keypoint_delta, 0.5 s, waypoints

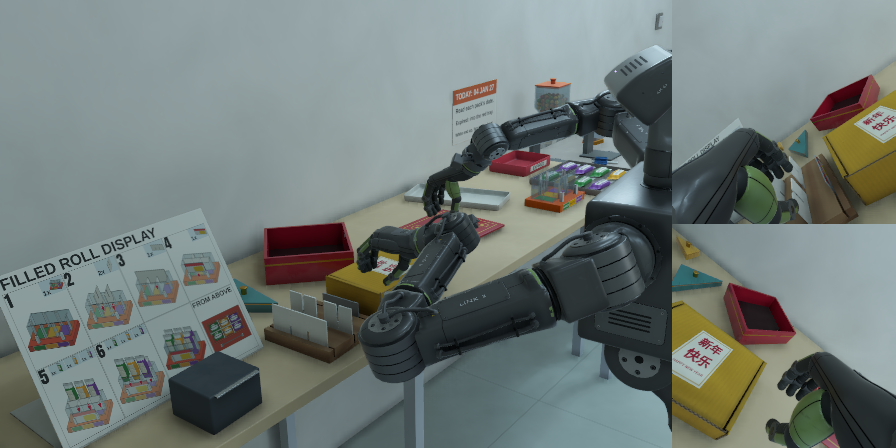R 223 566 1616, -6 100 5, -74 -8 67, 38, tips 15 20 124, 21 73 125, 4 73 125, -12 74 122, -27 76 109. L 58 575 1323, -38 87 32, 67 50 -55, 30, tips 9 -19 124, 21 -63 126, 4 -63 125, -13 -64 122, -27 -66 110. Base. Camera 740, -2 34 94, 100 5 0

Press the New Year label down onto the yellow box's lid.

R425538477484498517514502476t500512500i500487500m500487500r500487500l500487500 L500500500496498503502503498t500500500i500500499m500500500r500500500l500500500 B500500500
